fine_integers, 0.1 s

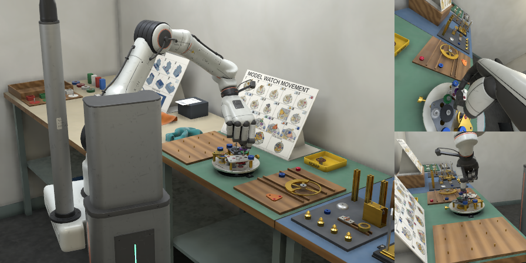R 192 -543 96, -1 0 -100, -100 2 1, 0, tips 24 52 155, 26 79 157, 9 64 90, -14 61 80, -32 59 72. Base. Camera -1591 372 872, 87 -36 -34, -38 -92 0
19177,-54339,9560,21923,-22473,-94,0,2449,5199,15520,2589,7884,15710,931,6393,8960,-1403,6141,7977,-3165,5911,7209,0,0,0

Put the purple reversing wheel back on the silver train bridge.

19167,-54312,9235,21950,-22465,-46,0,2549,5799,15220,2689,7384,15410,931,6393,8860,-1503,6141,7877,-3119,5914,7193,-2,-2,0
